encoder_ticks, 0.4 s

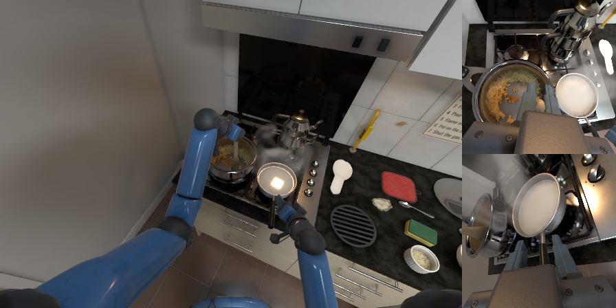R joints -1 -25 125 6 -45 37, 463 -197 201, 82 8 -57, -32 -76 -56, 42. L joints -17 31 96 15 -86 -18, 671 -31 365, 53 -44 -72, -64 -77 0, 14. Torso joints 839. Base. Head 0 50. Camera 107 0 911, 64 0 -77, 0 -100 0
2042,1766,3471,2111,1531,2466,42,1850,2403,3144,2222,1070,1845,14,839,0,0,2048,2049,2617

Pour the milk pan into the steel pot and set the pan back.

2041,1767,3470,2110,1531,2467,42,1814,2473,3016,2200,1134,1861,0,839,0,0,2048,2051,2616
